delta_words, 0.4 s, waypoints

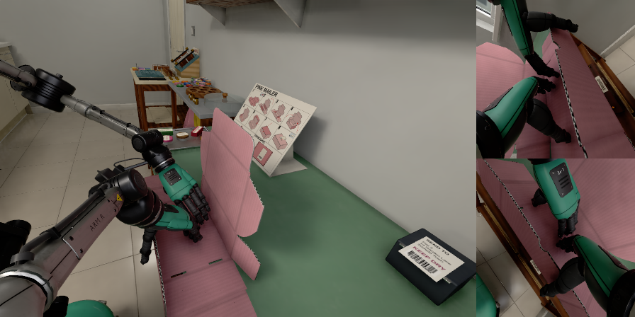R -122 433 343, -7 99 -10, 64 12 76, 96, tips 16 -8 123, 21 106 124, 4 109 125, -13 107 122, -28 104 102. L -103 444 470, 31 93 18, -59 5 81, 96, tips 13 14 122, 21 -106 124, 4 -106 125, -13 -107 122, -28 -104 102. Base. Camera 457, 5 49 87, 100 -9 0

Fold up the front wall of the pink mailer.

R left 2 down 11 near 5 tipnear 2 tipleft 2 close 13t500501501i501500500m500479504r500499500l500500500 L left 4 down 16 away 1 tipaway 1 tipleft 2 close 6t506493501i504514503m500500500 B500500500
